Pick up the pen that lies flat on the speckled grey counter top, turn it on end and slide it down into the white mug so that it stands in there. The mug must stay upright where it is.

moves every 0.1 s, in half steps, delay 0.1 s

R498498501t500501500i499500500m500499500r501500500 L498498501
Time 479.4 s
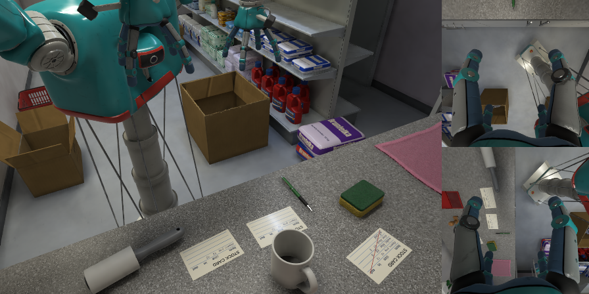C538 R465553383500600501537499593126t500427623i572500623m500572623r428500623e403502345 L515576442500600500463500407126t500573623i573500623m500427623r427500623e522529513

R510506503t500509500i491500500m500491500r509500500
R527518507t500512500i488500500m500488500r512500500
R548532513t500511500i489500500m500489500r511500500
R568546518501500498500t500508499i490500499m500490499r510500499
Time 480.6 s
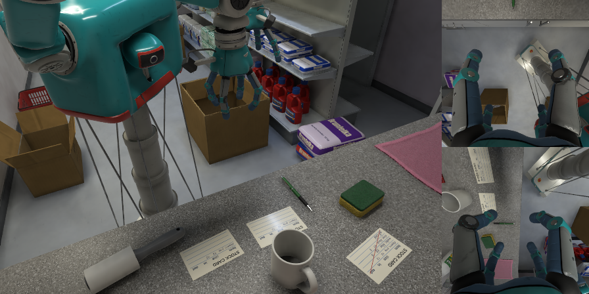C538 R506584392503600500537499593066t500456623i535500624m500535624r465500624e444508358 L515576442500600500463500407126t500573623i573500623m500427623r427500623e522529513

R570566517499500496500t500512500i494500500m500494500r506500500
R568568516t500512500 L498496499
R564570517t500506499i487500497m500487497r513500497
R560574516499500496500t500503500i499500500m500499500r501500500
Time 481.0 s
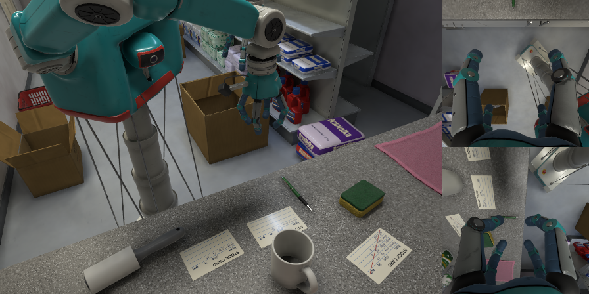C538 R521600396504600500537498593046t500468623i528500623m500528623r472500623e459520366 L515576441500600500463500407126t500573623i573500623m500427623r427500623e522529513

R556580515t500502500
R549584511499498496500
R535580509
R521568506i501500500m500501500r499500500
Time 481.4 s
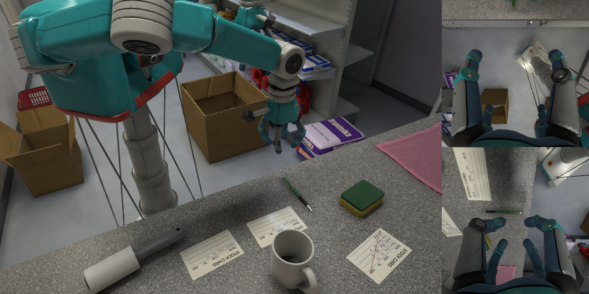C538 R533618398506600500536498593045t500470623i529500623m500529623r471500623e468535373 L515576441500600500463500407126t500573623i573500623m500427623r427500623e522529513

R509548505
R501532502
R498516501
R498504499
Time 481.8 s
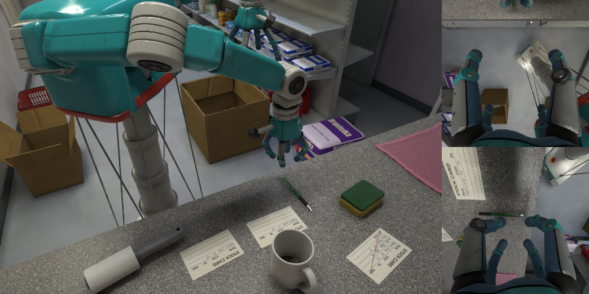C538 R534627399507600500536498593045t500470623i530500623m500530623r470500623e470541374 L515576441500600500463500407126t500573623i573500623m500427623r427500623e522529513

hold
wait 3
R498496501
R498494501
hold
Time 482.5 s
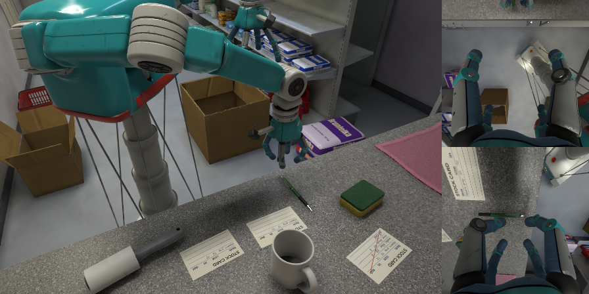C538 R534627399507600500536498593045t500470623i530500623m500530623r470500623e470541374 L515576441500600500463500407126t500573623i573500623m500427623r427500623e522529513

hold
R498496501
hold
R498500499t500503500i497500500m500497500r503500500
R502514501t500506498i490500497m500490497r510500497
R508530500499502502500t500503500i497500500m500497500r503500500
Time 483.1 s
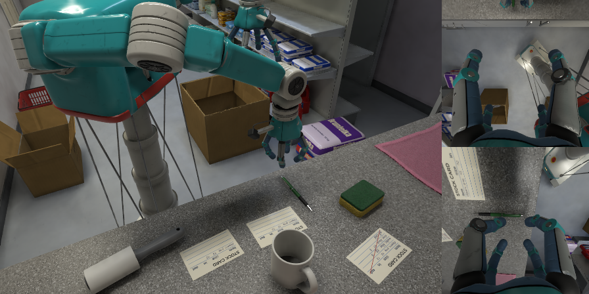C538 R534627398507600500536498593043t500472623i528500623m500528623r472500623e471542375 L515576442500600500463500407126t500573623i573500623m500427623r427500623e522529513

R510544501500504506500t500507498i490500497m500490497r510500497
R508552500500504508500t500499501i502500501m500502501r498500501
R506556500500504506500i503500501m500503501r497500501
R504554501501504504500
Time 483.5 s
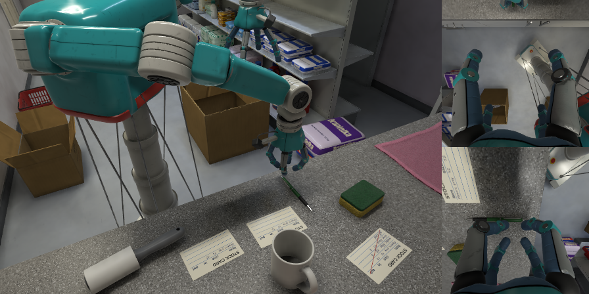C538 R537637398502600500538499592033t500476622i522500622m500522622r478500622e473553380 L515576441500600500463500407126t500573623i573500623m500427623r427500623e522529513

R499542502
R499530502499500502500
R500520500
R498512499
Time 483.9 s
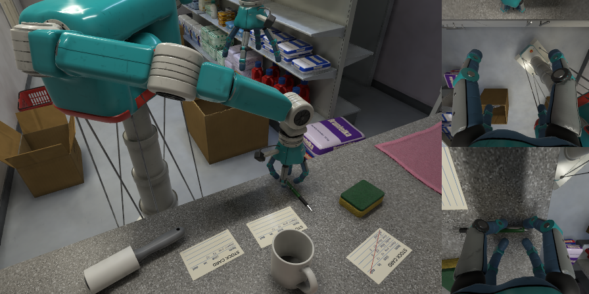C538 R537647399499600500540500592038t500474623i526500623m500526623r474500623e474561384 L515576441500600500463500407126t500573623i573500623m500427623r427500623e522529513

R498504499
hold
hold
R498500499
R498498499t500504500i496500500m500497500r503500500
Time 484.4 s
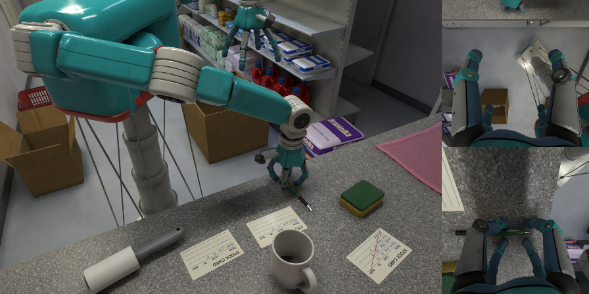C538 R537647399500600500539500592037t500475623i526500623m500526623r475500623e474561384 L515576442500600500463500407126t500573623i573500623m500427623r427500623e522529513

Rt500505500i495500500m500496500r504500500
Rt500505500r504500500
Rt500505500i495500500m500496500r504500500
Rt500505500i495500500m500496500r504500500
Rt500505500i495500500m500496500r504500500
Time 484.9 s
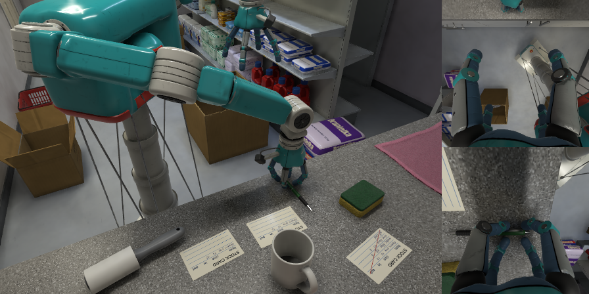C538 R537647398500600500539500592027t500481623i521500623m500522623r478500623e474561384 L515576442500600500463500407126t500573623i573500623m500427623r427500623e522529513

Rt500505500i495500500m500496500r504500500
Rt500505500i495500500m500496500r504500500
Rt500505500i495500500m500496500r505500500
Rt500500499i495500500m500495500r499500500
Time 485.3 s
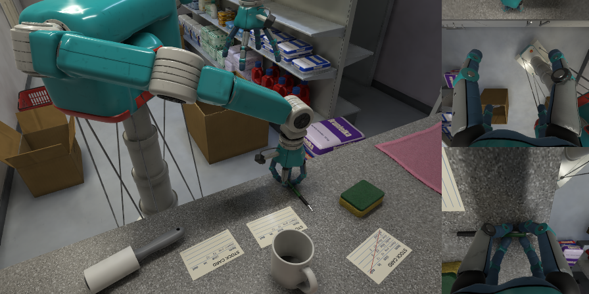C538 R537647398500600500539500592018t500486624i515500623m500518623r482500623e474561384 L515576441500600500463500407126t500573623i573500623m500427623r427500623e522529513

Rt500501499i498500499m500499499r501500499
Rt500506497i493500496m500493496r508500496
Rt500512495i487500493m500487493r516500493
Rt500514493i483500490m500482491r519500490
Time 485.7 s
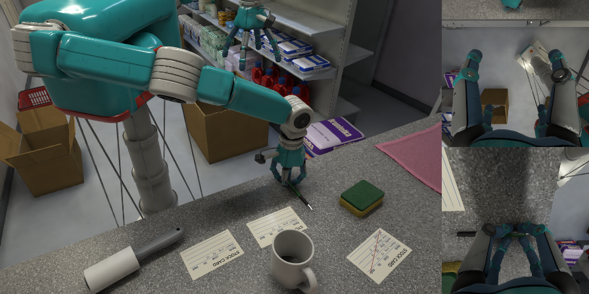C538 R537647398500600500539500592016t500487623i513500623m500517623r483500623e474561384 L515576441500600500463500407126t500573623i573500623m500427623r427500623e522529513

Rt500511494
R498496501i486500492
hold
R498490499
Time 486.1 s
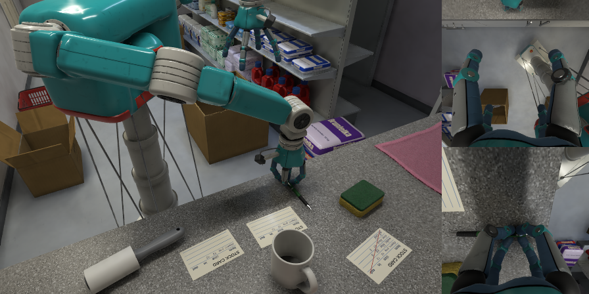C538 R537647398500600500539500592011t500490622i510500621m500514622r485500622e474561384 L515576441500600500463500407126t500573623i573500623m500427623r427500623e522529513

R498484499i487500493
R494476500
R489472503
R487472501
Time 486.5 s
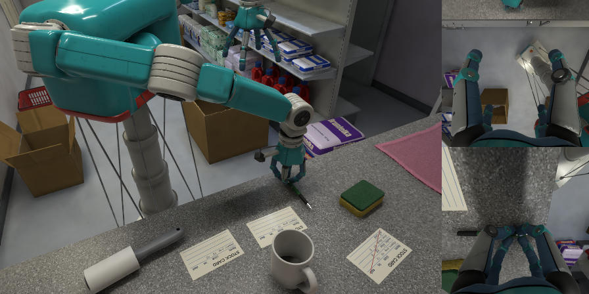C538 R536643398500600500540500592011t500490622i510500621m500514622r486500622e474557381 L515576441500600500463500407126t500573623i573500623m500427623r427500623e522529513

R489474501
R491484502
R495492503
hold
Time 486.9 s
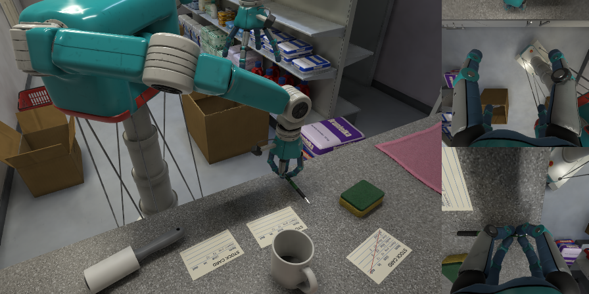C538 R535640399500600500539500592011t500490622i510500621m500514622r486500622e473554379 L515576441500600500463500407126t500573623i573500623m500427623r427500623e522529513

hold
R494480498m499484491
R490460499502502499500
R488442497509508496500
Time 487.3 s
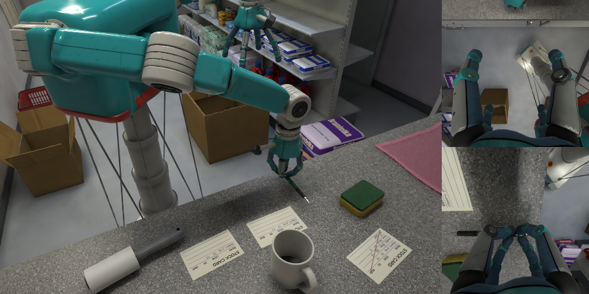C538 R534638398500600500540500592011t500490622i510500621m500514622r486500622e472550377 L515576441500600500463500407126t500573623i573500623m500427623r427500623e522529513

R487432493518514496500m499484491
R487426486522520495500m499484491
R489426480526522495500m499484491
R492426475529524493500m498484491
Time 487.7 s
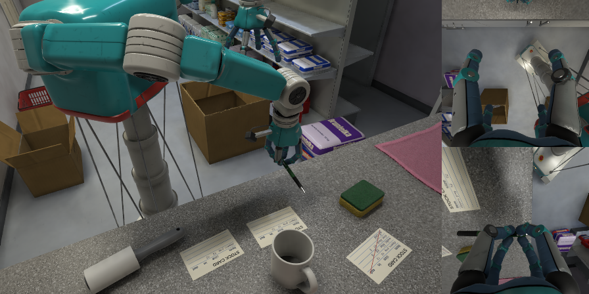C538 R532622396505599516551484584011t500490622i510500621m500514622r486500622e466540366 L515576441500600500463500407126t500573623i573500623m500427623r427500623e522529513

R493426471529524493500m498484491
R493430465527524493500m498484491
R494436461526522495500m498484491
R495442455526522495500m498484491
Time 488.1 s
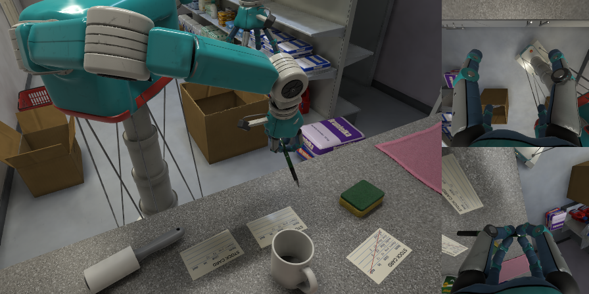C538 R531608390513594532563467571011t500490622i510500621m500514622r486500622e456536354 L515576441500600500463500407126t500573623i573500623m500427623r427500623e522529513

R497446449527524493500i488501493m498484491
R496452445529524493500i488501493m498484491r516501491
R497458441529524493500i488501493m498484491r516501491
R498464439527522493500i488501493m498484491r516501491
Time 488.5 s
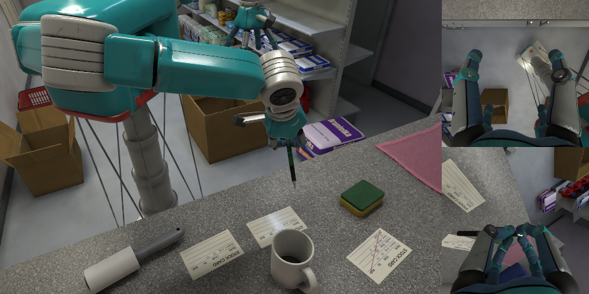C538 R531597379525584548571451550011t500490622i510500621m500514622r486500622e446537345 L515576441500600500463500407126t500573623i573500623m500427623r427500623e522529513

R498468437526522495500i488501494m498484491
R499474435526524495500i488501494m498484491
R499480435527524493500i488501493m498484490r516501491
R499486435527524493500i488501493m498484490r516501491
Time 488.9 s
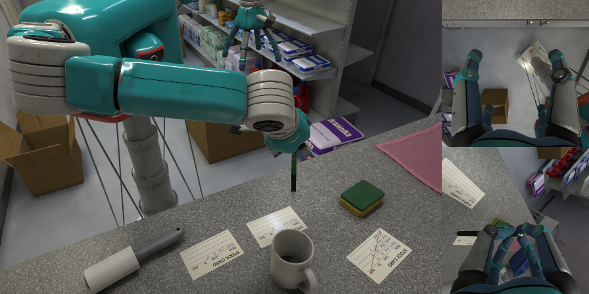C538 R531590364540570559575438523011t500490622i511500622m500514622r486500622e438541339 L515576441500600500463500407126t500573623i573500623m500427623r427500623e522529513

R498490437527524493500i488501493m498484491r516501491
R498494439527524493500i488501493m498484491r516501491
R496498443529522493500i488501493m498485491r516501491
R495500447527522493500i488501493m498485491r516501491
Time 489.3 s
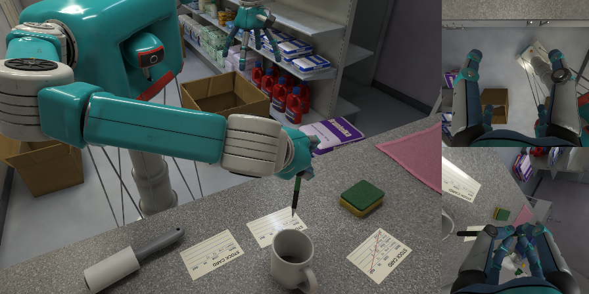C538 R531589350554555564574433496010t500490622i511500621m500514621r486500622e434548335 L515576441500600500463500407126t500573623i573500623m500427623r427500623e522529513

R496504451527524493500t499509495i488501493m498485491r516501491
R497506458526524495500t499509495i488501493m498485491r516501491
R497508466526522495500t499509495i488501493m498485491r516501491
R496506476522520494500t499509495i488501493m498485491r516501491
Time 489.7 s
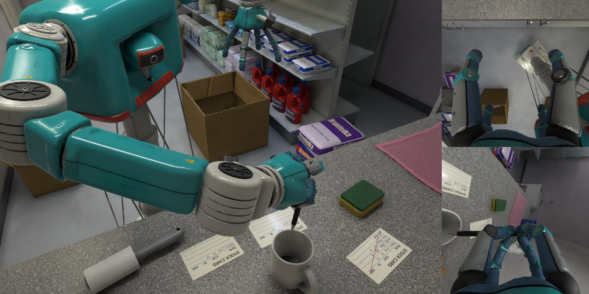C538 R532590341566541563569433473010t500490622i511500621m500514621r486500622e430555333 L515576441500600500463500407126t500573623i573500623m500427623r427500623e522529513

R496506482518516494500t499509495m497485491r516501491
R497504489511510497500t499509495i488501494m497485492r516501491
R497504495507506498500t499509495i488501494m497485492r516501491
R498502499504504499500t499509495i488501494m497485492r517501491
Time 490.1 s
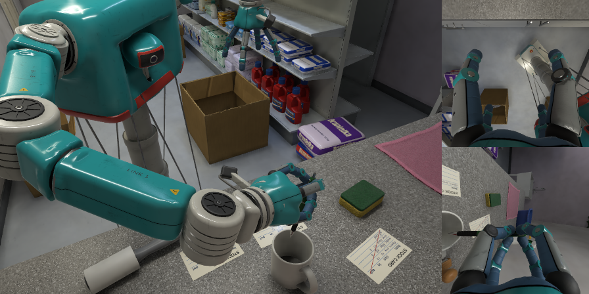C538 R531592337573531561563435458010t500490622i511500622m500514621r486500622e427559332 L515576441500600500463500407126t500573623i573500623m500427623r427500623e522529513

Rt499509495i488501493m497484491r516501491
R498496501t499509495i488501493m497485491r516501491
Rt499509495i488501493m497485491r516501491
R498498501t499509495i488501493m497485491r516501491
R501512498501500496500t499509495m497485492r516501491
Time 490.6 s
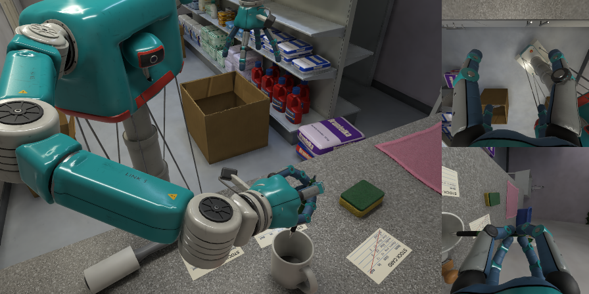C538 R531592337574530560562435456010t500490622i511500622m500514621r486500622e426559332 L515576441500600500463500407126t500573623i573500623m500427623r427500623e522529513

R502528494504498493500t499509495m497485492
R502546494t499509495m497485492
R501558498503500497500t499509495m497485492
R498562501t499509495m497485492
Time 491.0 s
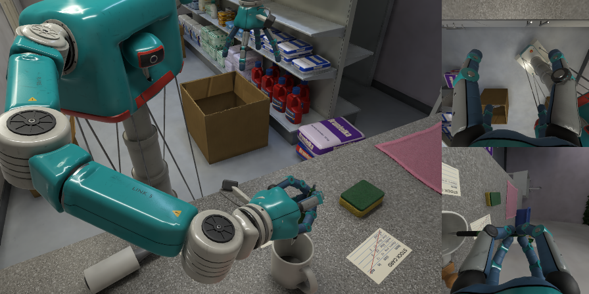C538 R532600336574527561560434455010t500490622i511500622m500514621r486500622e430567335 L515576441500600500463500407126t500573623i573500623m500427623r427500623e522529513

R497562503t499509495m497485492
R498552501t499509495m497485491
R498536501t499509495m497485491
R498524501t499509495m497485491
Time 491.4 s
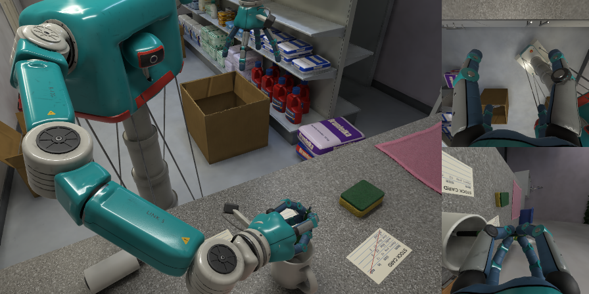C538 R532614336575526561560434455010t500490622i511500622m500514621r486500622e433575338 L515576441500600500463500407126t500573623i573500623m500427623r427500623e522529513

R498514501t499509495m497485492r517501491
R498504501t499509495m497485492
Rt499509495m497485492
Rt499509495m497485491
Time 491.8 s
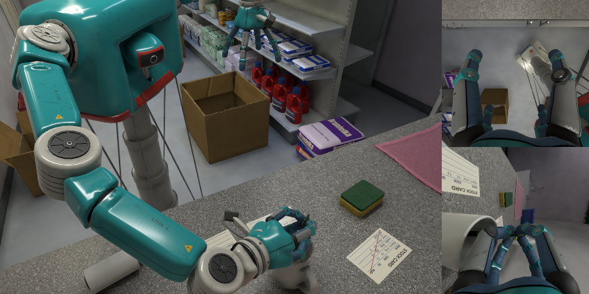C538 R532616336575526561560434455010t500490622i511500622m500514621r486500622e434576339 L515576441500600500463500407126t500573623i573500623m500427623r427500623e522529513

Rt499509495m497485491
Rt499507496i491500495m498488494r513500493
Rt500502499i497500499m499496499r505500498
Rt500499500i501500500m500501500r499500500
Rt500498500i502500500m500502500r498500500
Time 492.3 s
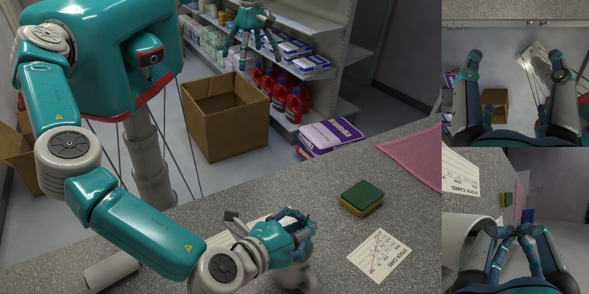C538 R532616336575526561560434455013t500488622i512500622m500515622r485500623e434576339 L515576441500600500463500407126t500573623i573500623m500427623r427500623e522529513

Rt500497500i503500500m500503500r497500500
Rt500496500i504500500m500504500r496500500
Rt500491500i508500500m500507500r493500500
Ri507500501m500505501r496500501
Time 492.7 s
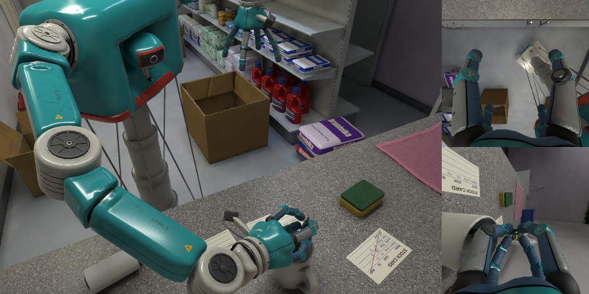C538 R532616336575526561560434455022t500483622i516500622m500519622r480500623e434576339 L515576441500600500463500407126t500573623i573500623m500427623r427500623e522529513

Rt500495501m500502501
hold
hold
R500494500
R500492500t500498500i503500500m500502500r498500500
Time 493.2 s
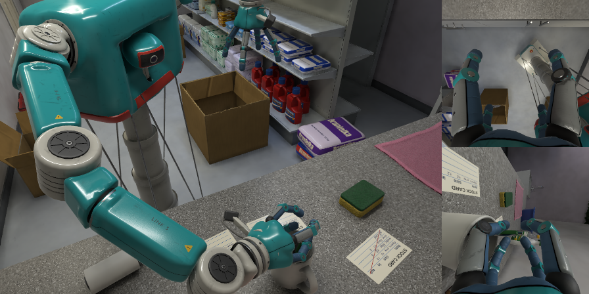C538 R532616336575526561560434455029t500478623i521500623m500521623r478500624e434576339 L515576441500600500463500407126t500573623i573500623m500427623r427500623e522529513

R498488501
R494482498t500497500i504500500m500504500r497500500
R489474493t500489500i511500500m500511500r489500500
R484464490t500497500i504500500m500504500r496500500
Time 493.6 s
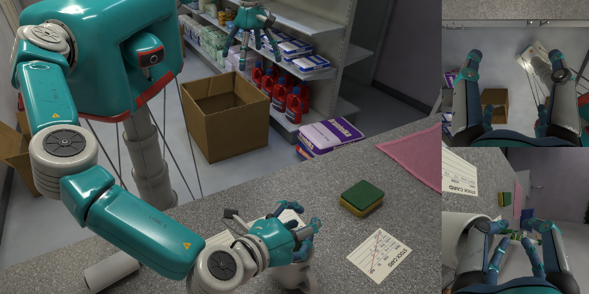C538 R531612335575526561560434455043t500471623i528500623m500528623r472500624e432574337 L515576441500600500463500407126t500573623i573500623m500427623r427500623e522529513

R476450483t500491500i510500500m500510500r490500500
R469438477t500486500i515500500m500515500r485500500
R465432474t500477500i523500500m500523500r478500500
R465430474t500474499i527500500m500527500r474500499
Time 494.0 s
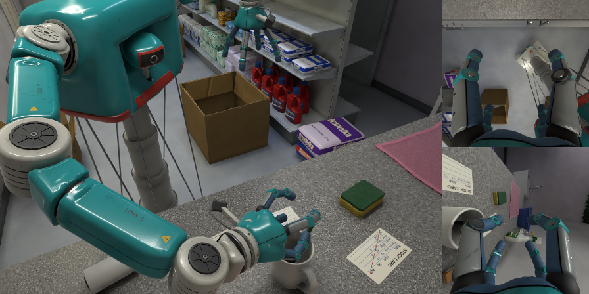C538 R525601331575526561560434455070t500457624i541500623m500541624r459500624e425566332 L515576441500600500463500407126t500573623i573500623m500427623r427500623e522529513

R469442477t500474499i528500499m500528499r472500499
R476458481t500479499i523500499m500522499r477500499
R486476490t500488500m500514499r485500499
Rt500495500
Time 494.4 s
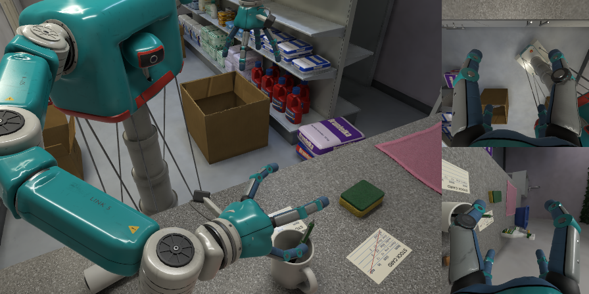C538 R520592327575526561560434455126t500429623i571500623m500570623r429500623e420561330 L515576441500600500463500407126t500573623i573500623m500427623r427500623e522529513

Rt500498500
hold
hold
hold
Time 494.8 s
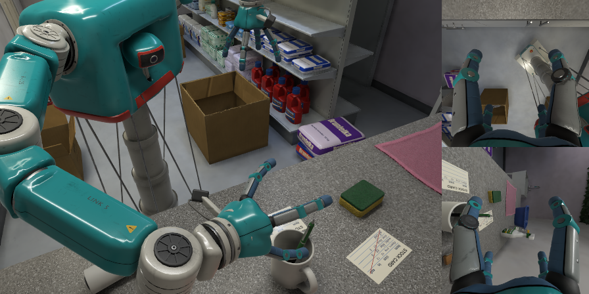C538 R520592327575526561560434455126t500427623i573500623m500573623r427500623e420561330 L515576441500600500463500407126t500573623i573500623m500427623r427500623e522529513

hold
hold
hold
hold
